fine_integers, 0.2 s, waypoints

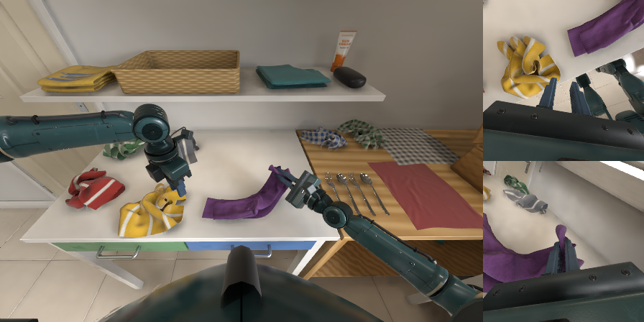R 518 -134 932, 79 61 -7, 48 -53 70, 7. L 411 178 985, 0 0 -100, -63 -78 0, 26. Base. Head 0 43. Camera 112 0 1371, 73 0 -68, 0 -100 0
51771,-13391,93233,16918,14770,20803,746,41137,17846,98523,-29561,10482,-2,2584,0,0,0,-4,7503

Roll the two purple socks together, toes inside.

51628,-14046,93605,15380,14540,20212,810,41138,17826,98501,-29560,10481,-2,2584,53,56,6,22,7476
